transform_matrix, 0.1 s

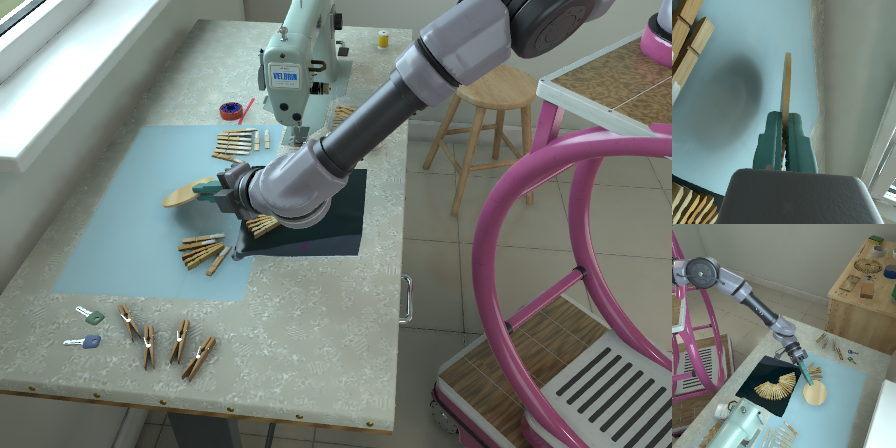R 622 648 60, 87 21 -45, 43 11 90, 3. Camera -142 963 687, 59 -47 -66, -62 -78 0
matrix: -0.232 0.433 0.871 0.622 0.973 0.105 0.207 0.648 -0.002 0.895 -0.446 0.060; gripper: 0.003

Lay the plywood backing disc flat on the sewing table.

matrix: -0.240 0.433 0.869 0.628 0.971 0.110 0.214 0.648 -0.003 0.895 -0.447 0.046; gripper: 0.026
